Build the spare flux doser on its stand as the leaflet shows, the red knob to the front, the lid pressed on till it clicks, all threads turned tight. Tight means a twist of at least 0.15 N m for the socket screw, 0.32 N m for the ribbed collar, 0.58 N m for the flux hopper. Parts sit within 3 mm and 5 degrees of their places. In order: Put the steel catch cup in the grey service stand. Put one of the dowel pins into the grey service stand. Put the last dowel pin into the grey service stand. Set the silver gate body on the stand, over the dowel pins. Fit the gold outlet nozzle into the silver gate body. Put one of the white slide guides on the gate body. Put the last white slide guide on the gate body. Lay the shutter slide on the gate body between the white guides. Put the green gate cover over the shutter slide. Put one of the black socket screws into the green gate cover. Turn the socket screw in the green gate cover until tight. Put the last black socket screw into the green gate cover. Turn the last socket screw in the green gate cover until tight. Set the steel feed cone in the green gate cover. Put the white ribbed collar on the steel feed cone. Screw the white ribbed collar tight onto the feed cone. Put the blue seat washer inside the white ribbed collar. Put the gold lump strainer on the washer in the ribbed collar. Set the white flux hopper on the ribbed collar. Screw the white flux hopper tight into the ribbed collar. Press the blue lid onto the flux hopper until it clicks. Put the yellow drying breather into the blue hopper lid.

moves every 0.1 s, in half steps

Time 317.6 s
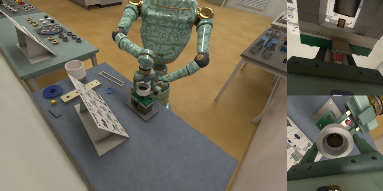C547 R511652407499600500593500537090e470597467 L509666406429501430570501429039e601617442

R501500502500490500460
R501500502500500500490
R501500502500524500490
R501500502500562500490
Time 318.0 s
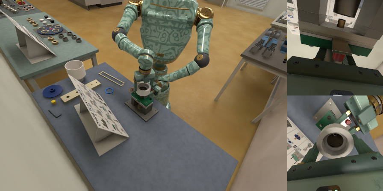C547 R511652407499600500596501528090e470597467 L509666406429501430570501429039e601617442

R501500502500594500500
R501498502500612500500
R501498502500618500500
R501500502500620500500
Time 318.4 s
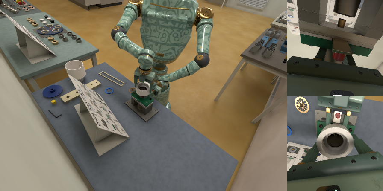C547 R511652407499600500587500450090e469595466 L509666406429501430570501429039e601617442

R501500502500618500500
R501500502500618500500
R501500502500620500500e498480494
R501500502502620499500
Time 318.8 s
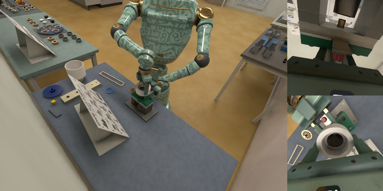C547 R511653407499600500519500402090e468592466 L509666406429501430570501429039e601617441

R501498502502620499500
R501498502500618500500
R501500504499620498500
R501500504501620497500
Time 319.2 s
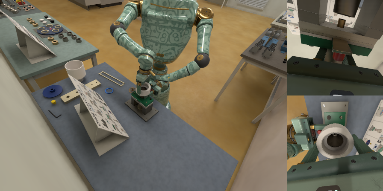C547 R511653407499600499438499421090e468588465 L509666406429501430570500429039e602617441

R501500502501620497500
R501500502501618497500e502476495
R501498504499620498500
R501498504499618498500
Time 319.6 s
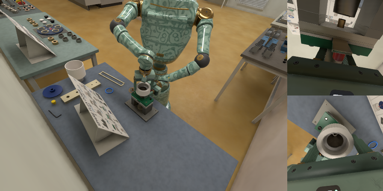C547 R511653407499600499400499494090e468584464 L509666406428501430570500428039e602617441

R501500504501620497500
R501500502501624497500
R503500501499618498500
R501500502500606500500
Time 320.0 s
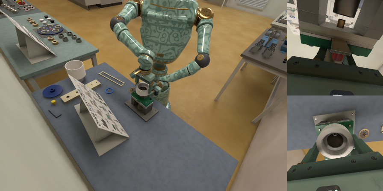C547 R511653407499600500428499569090e469580464 L509666406427501431569500427039e602616441

R501500502499580498500
R501500502499542498500
hold
hold
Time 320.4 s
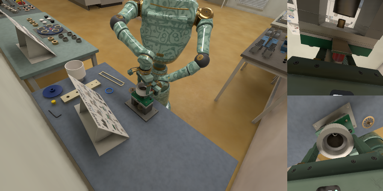C547 R511653407499600500449499586090e469578463 L509666406428501430570500428039e602617441

R500502500500502500516
hold
hold
hold
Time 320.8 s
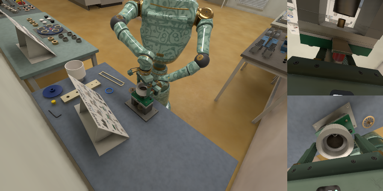C547 R511653407499600501450499586106e470579463 L509666406429501430570501429038e602617441

R501492502
R501468502 L501500502
R499440503 L501502502
R485422511500496500500e477446508
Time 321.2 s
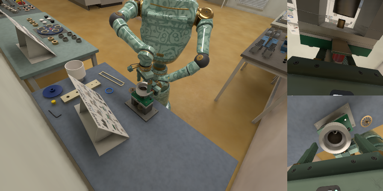C547 R510645407499600500449500586106e468575464 L509667406429500430570500429038e601617442

R465424522 L501500502500500500517
R437458538500494500500
R415498554500492500460
R400534561502490499460
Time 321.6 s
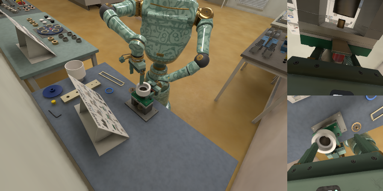C547 R497639416499600499445500584088e455568470 L509667406429501430570500429056e601617442

R397552563502490499460
R397562564502490499460
R397562564503490501460 L501498504
R399560564501490502480 L514496516
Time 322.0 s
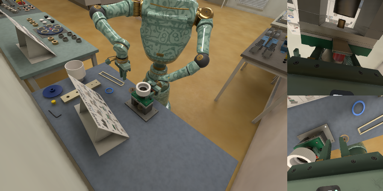C547 R475652429500600500439500579014e437574483 L509666407429501430570500429055e602617442

R401560563500490500500 L531492530
R404564560500490500500 L543490540e539498495
R407572557501490502500 L545490544e539498497
R421588548501490502500 L536492536e534500499
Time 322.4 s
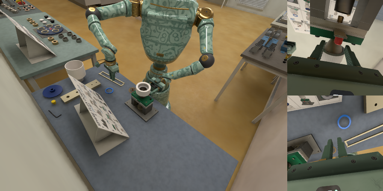C547 R456666441500600500433500575014e425581498 L518665415429501430570501429055e609617441

R438604540500490500500 L529494528e526502502
R458610527500492500500 L516496516
R474606517500494500500 L506498506
R488582508 L501498502
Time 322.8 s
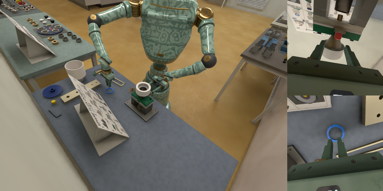C547 R447688446500600501429499571014e425592502 L520664417429501430570501429055e613617441

R496552501498498501500
R500526500
R502508499
hold
hold
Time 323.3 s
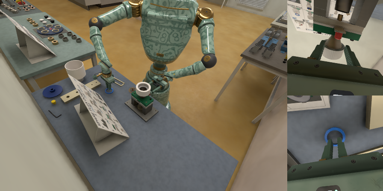C547 R447693446500600500429500570014e426596501 L520664418429501430570501429055e613617441

hold
hold
hold
L499500503
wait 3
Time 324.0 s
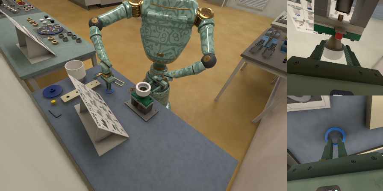C547 R447693446500600500429500570014e426596501 L520664418429501430570501429055e613617441

R500514500
R500530500
R500532500
R500522500
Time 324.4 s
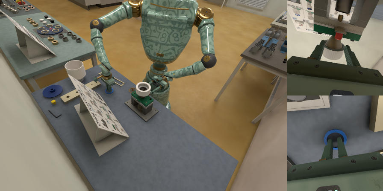C547 R447698446500600500429500570014e428599500 L520664418429501430570501429055e613617441

R501512502
R501504502500498500516
hold
hold
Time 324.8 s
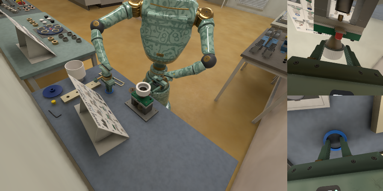C547 R447699446500600500428500570027e428600500 L520664418429501430570501429055e613617441

hold
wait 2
R502468499500500500507e491476499
R507434496
R521406488
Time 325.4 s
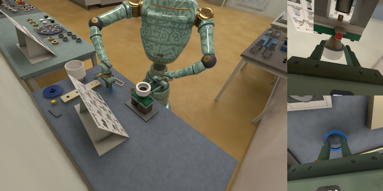C547 R448691445500600500428500570028e426596500 L520664418429501430570501429055e613617441

R537394479
R555392469
R565398461
R572408457
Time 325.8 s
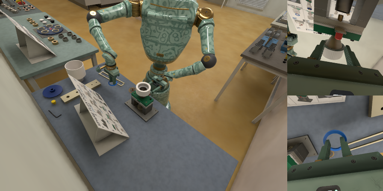C547 R459670438500600500428500570028e426586497 L520664418429501430570501429055e613617441

R579414454
R581418453
R583418451
R583416451
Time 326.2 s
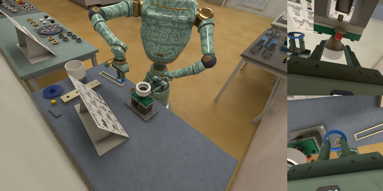C547 R476653428500600500429500570028e434578486 L520664418429501430570501429055e613617441

R583418451
R581418451
R583420451
R584420450
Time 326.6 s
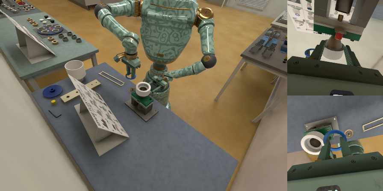C547 R493636418500600500429499570028e447569475 L520664418429501430570501429055e613617441

R584430450
R578462455
R569500460
R547540471
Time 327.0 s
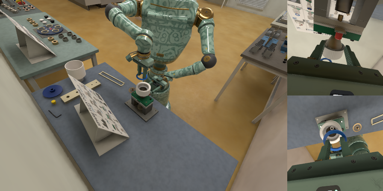C547 R508631409499600501429499570028e463565466 L520664418429501430570501429055e613617441

R528568482
R513568494
R504548499
R498524501
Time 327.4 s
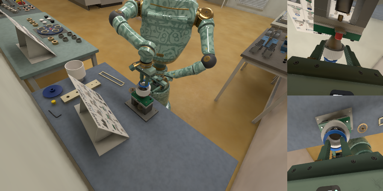C547 R511642407500600501429499570028e468573464 L520664418429501430570501429055e613617441

hold
hold
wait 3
R499500503
hold
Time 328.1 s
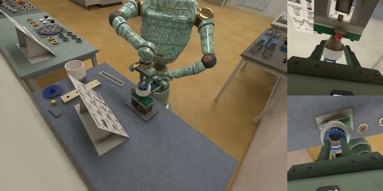C547 R511643407500600500429500570028e468574464 L520664418429501430570501429055e613617441

hold
hold
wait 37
R500514500
R500530500
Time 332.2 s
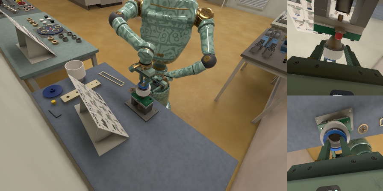C547 R511645407500600500428500570028e468574464 L520664418429501430570501429055e613617441

R501534502
R501528502
R500526500
R500530500e508510497
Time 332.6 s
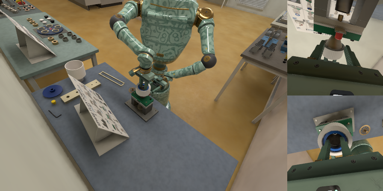C547 R511651407500600500429499570028e469578464 L520664418429501430570501429055e613617441

R501520502e506504498
hold
hold
hold
hold
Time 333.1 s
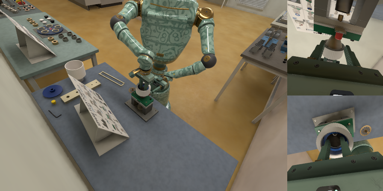C547 R511653407500600500428500570028e469579463 L520664418429501430570501429055e613617441

hold
hold
hold
hold
R500500500
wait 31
R501498502500500500490
hold
